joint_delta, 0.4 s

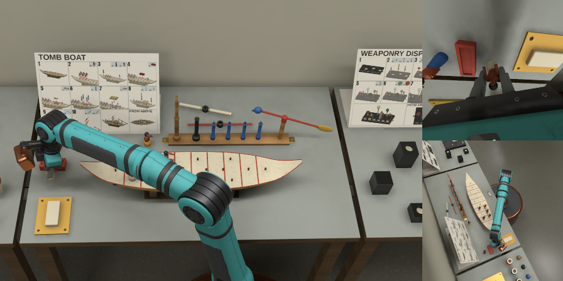R joints -46 10 92 12 70 -57, 543 553 63, -4 23 -97, -99 -17 0, 28. Camera -588 331 1696, 57 -17 -81, -22 -97 5

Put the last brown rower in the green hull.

R565449491500563496490
